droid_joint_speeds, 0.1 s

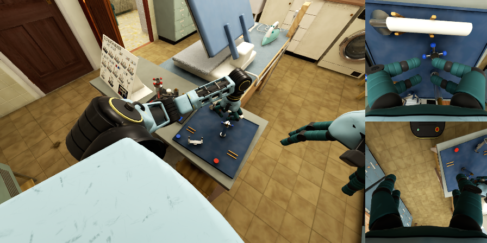R joints 108 21 -87 99 108 -97 -11, 411 -19 332, 0 0 -100, 0 100 0, 112, tips 19 -66 131, 19 66 131, -19 66 131, -19 -66 131. L joints 36 29 -25 80 39 -104 127, 529 292 73, -1 -1 -100, 36 -93 0, 16, tips 19 16 109, 19 -16 109, -19 -16 109, -19 16 109. Torso joints 761. Base. Head 54 53. Camera 98 60 632, 35 48 -80, 81 -59 0

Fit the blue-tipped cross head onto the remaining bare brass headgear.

[0.00, 0.00, 0.00, 0.00, 0.00, 0.00, 0.00, 0.00, 0.000, 0.000, 0.000, 0.000, 0.000, 0.000, 0.000, 0.000, 0.000, 0.000, 0.000, 0.000, 0.03, -0.15, -0.09, -0.27, -0.15, 0.15, 0.12, 0.85, 0.000, 0.000, 0.000, 0.000, 0.000, 0.000, 0.000, 0.000, 0.000, 0.000, 0.000, 0.000, 0.000, 0.000, 0.000, 0.00, 0.00, 0.00]
